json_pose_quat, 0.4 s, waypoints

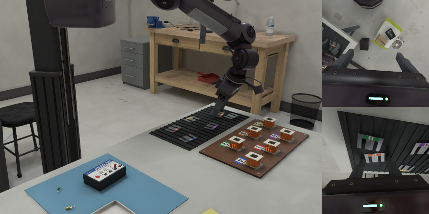R 543 -111 820, -34 15 -93, -39 -92 0, 55. L 477 131 1034, 0 0 -100, 0 100 0, 110. Camera 476 -1151 1221, -12 93 -36, 99 13 1
{"right": {"position": [0.543, -0.111, 0.820], "rotation": [0.039, -0.962, 0.195, 0.186], "gripper": 0.055}, "left": {"position": [0.477, 0.131, 1.034], "rotation": [0.001, 0.000, -1.000, 0.000], "gripper": 0.110}}

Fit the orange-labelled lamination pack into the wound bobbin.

{"right": {"position": [0.543, -0.112, 0.820], "rotation": [0.038, -0.963, 0.192, 0.186], "gripper": 0.042}}
